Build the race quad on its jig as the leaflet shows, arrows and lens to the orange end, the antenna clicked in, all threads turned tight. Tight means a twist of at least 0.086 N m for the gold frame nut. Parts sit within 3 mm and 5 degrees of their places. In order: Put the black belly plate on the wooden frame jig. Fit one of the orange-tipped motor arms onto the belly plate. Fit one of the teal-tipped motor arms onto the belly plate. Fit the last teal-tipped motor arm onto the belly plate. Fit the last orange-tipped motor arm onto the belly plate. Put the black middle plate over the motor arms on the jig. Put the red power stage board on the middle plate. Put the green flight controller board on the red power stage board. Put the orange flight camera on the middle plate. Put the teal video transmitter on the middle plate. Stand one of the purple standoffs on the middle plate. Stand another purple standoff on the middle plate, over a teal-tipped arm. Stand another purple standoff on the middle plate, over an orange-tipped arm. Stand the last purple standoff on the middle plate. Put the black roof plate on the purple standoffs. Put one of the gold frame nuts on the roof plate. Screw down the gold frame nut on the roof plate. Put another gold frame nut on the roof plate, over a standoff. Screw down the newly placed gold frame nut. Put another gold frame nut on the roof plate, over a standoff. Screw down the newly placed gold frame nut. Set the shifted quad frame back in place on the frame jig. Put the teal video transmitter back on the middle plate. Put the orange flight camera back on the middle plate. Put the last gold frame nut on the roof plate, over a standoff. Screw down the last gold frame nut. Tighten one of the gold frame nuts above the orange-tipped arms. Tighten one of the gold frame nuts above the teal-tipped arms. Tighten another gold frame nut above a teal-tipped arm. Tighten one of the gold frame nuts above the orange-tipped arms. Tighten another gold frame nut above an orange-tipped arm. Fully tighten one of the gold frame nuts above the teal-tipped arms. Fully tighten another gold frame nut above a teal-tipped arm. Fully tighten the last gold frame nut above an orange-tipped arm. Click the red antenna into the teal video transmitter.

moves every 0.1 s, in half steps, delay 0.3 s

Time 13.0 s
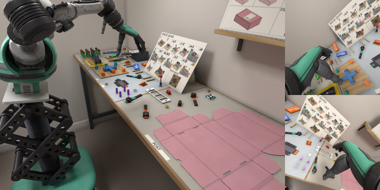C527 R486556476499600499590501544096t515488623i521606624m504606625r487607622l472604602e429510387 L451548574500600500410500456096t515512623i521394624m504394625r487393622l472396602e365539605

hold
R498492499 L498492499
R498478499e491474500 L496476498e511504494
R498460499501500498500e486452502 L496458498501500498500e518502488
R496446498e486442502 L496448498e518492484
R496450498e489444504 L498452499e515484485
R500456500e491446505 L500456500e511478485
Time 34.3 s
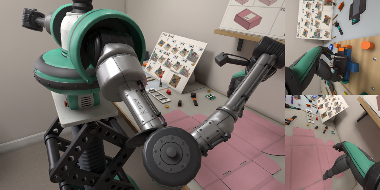C527 R576573385500600500518500598096t515488623i521606624m504606625r487607622l472604602e515559314 L442599580510586550402500521074t515502625i523404625m506423625r490457556l478458551e365523505

L497514501497498501500
L498514499
L500508500
hold
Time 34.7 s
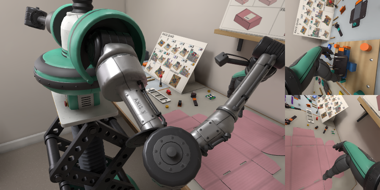C527 R576573385500600500518500598096t515488623i521606624m504606625r487607622l472604602e515559314 L440600580507591540402499519074t515502625i523404625m506423625r490457556l478458551e367521508

hold
hold
L500502500
L500506500
L500510500
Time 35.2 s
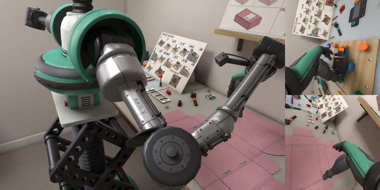C527 R576573385500600500518500598096t515488623i521606624m504606625r487607622l472604602e515559314 L440602580507591540402499519074t515502625i523404625m506423625r490457556l478458551e368522508

L499510502
hold
Lt500488501m501500500
hold
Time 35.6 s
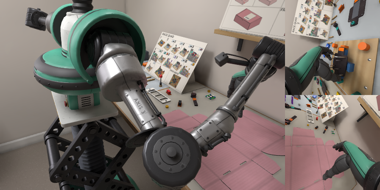C527 R576573385500600500518500598096t515488623i521606624m504606625r487607622l472604602e515559314 L440603580507591540402499519074t515502625i523404625m506423625r490457556l478458551e368522509

hold
L499504497499500502500
L499508497
L500506500
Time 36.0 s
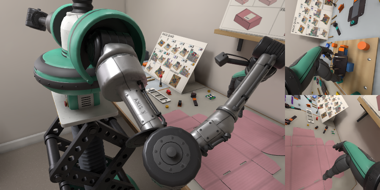C527 R576573385500600500518500598096t515488623i521606624m504606625r487607622l472604602e515559314 L440604580507591540402499519074t514502624i523404625m507423625r490457556l478458551e368523509

hold
hold
Lt502491501i499510501m500501500
Lt501497501i500503501
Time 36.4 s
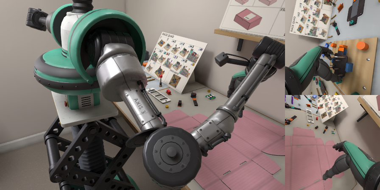C527 R576573385500600500518500598096t515488623i521606624m504606625r487607622l472604602e515559314 L440605580506591540402498519074t514502624i523404625m507423625r490457556l478458551e368523509

Lt500501500i500499500m500499500
Lt500501500i500499500m500498500
Lt500501500i500499500m500497500
Lt500502500i500498500m500497500
Lt500505500i500495500m500493500r500501501l500501501
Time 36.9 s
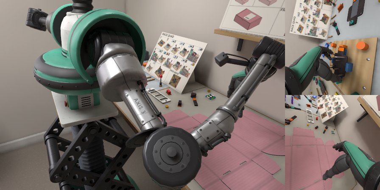C527 R576573385500600500518500598096t515488623i521606624m504606625r487607622l472604602e515559314 L440605580506591540402498519078t514504624i524402625m507421626r490457556l478458551e368523509

Lt501507499i500492499m500483500r500501502l501503503
Li500495499m500477500r500502506l501502506
Lm500481499r500501504l501501504
Lr501503504
Lm500497500r500502504l500500502
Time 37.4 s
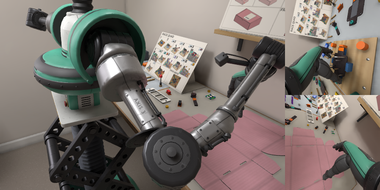C527 R576573385500600500518500598096t515488623i521606624m504606625r487607622l472604602e515559314 L440605580506591540402498519095t514510624i524394624m507408626r490458557l478460553e368523509

Lr500501503
hold
L500498500r500499501l501500502
L500490500r500499501
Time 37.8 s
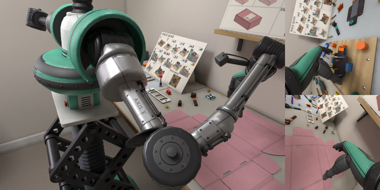C527 R576573385500600500518500598096t515488623i521606624m504606625r487607622l472604602e515559314 L440605580506591540402498519096t515512623i524394624m507393625r490461564l478460557e368523509

L500476500r500499501
L498454499r500500501
L498432499
L499408497
L501388498498500499500
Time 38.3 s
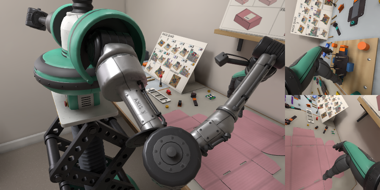C527 R576573385500600500518500598096t515488623i521606624m504606625r487607622l472604602e515559314 L440603580506591540402498519096t515512623i524394624m507394626r490460565l479460559e368522509

L504378497
L510378494497500501500
L541400477495496502500
L575430460487490502500
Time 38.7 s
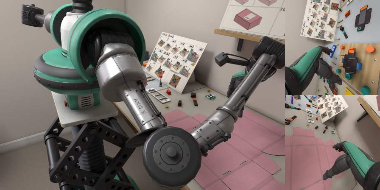C527 R576573385500600500518500598096t515488623i521606624m504606625r487607622l472604602e515559314 L440584580507591540402499519096t515512623i524394624m507394626r490460566l479460559e366517504

L600464449483488502500e527462529
L610488443483488502500e536470541
L613498438483488502500
L612500439484486500500
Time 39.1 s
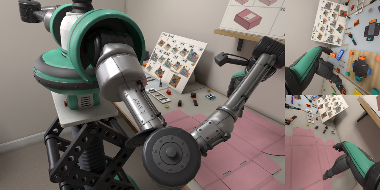C527 R576573385500600500518500598096t515488623i521606624m504606625r487607622l472604602e515559314 L448562575505593536401499516096t515512623i524394624m507394626r490460566l479460559e367511504

L611500438482486499500
L611498438482486499500
L610498436485486498500
L609500433488486498500
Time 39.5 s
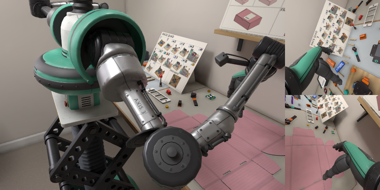C527 R576573385500600500518500598096t515488623i521606624m504606625r487607622l472604602e515559314 L472561562500597524400498507096t515512623i524394624m507394626r490460566l479460559e376507514

L606500431490484497500
L605498428494484499500
L602498425497486498500e631620544
L602498422499486497500e638598525
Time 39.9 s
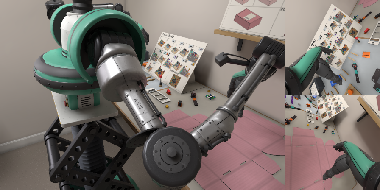C527 R576573385500600500518500598096t515488623i521606624m504606625r487607622l472604602e515559314 L496561548499599513400499497096t515512623i524394624m507394626r490460566l479460559e390516529

L600498416503486499500e645572508
L599498411504484500500
L596498407509486500500
L591500404511486501500
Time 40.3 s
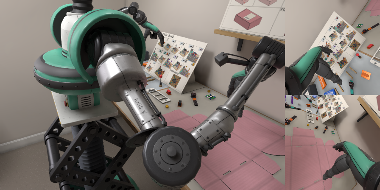C527 R576573385500600500518500598096t515488623i521606624m504606625r487607622l472604602e515559314 L518561532498600510401500486096t515512623i524394624m507394626r490460566l479460559e416539539

L589500403512486502500
L587500402516486504500
L587500400516486504500
L585502399516486504500
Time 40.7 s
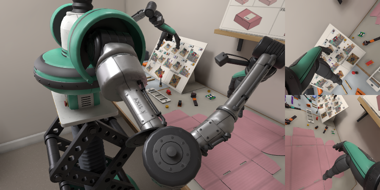C527 R576574385500600500518500598096t515488623i521606624m504606625r487607622l472604602e515559314 L539561513496599514403499475096t515512623i524394624m507394626r490460566l479460559e448548535

L583518402516486504500e605474412
L576538410513488505500e586464417
L552574440510492503500e548492444
L525608473504496500500e511530472
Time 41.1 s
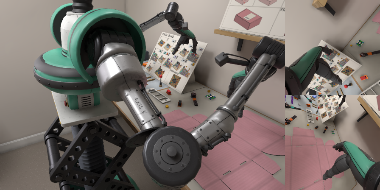C527 R576574385500600500518500598096t515488623i521606624m504606625r487607622l472604602e515559314 L557561493490596525407499464096t515512623i524394624m507394626r490460566l479460559e476545519

L508626493e490552490
L502620501e484550496
L499604502e486544497
L498582499e489534496
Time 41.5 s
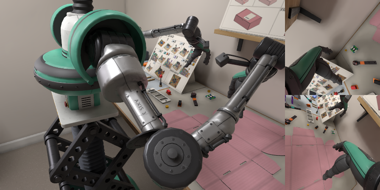C527 R576574384500600500518500598096t515488623i521606624m504606625r487607622l472604602e515559314 L569576479485594532410500457096t515512623i524394624m507394626r490460566l479460559e488544506

L498556499
L500532500
L500514500
hold
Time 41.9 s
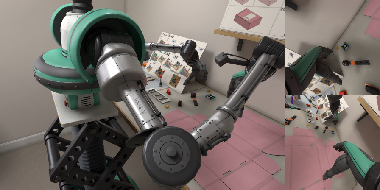C527 R576574385500600500518500598096t515488623i521606624m504606625r487607622l472604602e515559314 L569598479485594531409500458096t515512623i524394624m507394626r490460566l479460559e485553505

hold
hold
hold
L502508501500498500500t500495501i500510501m500506499
L503518502t500489501i500516501m500511499
